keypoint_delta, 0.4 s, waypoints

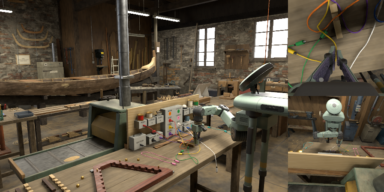R 403 637 1646, -3 100 4, 86 0 51, 3. Base. Camera 698, 0 16 99, 100 2 0

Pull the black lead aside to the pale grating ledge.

R500523504510501496504501489 B500500500
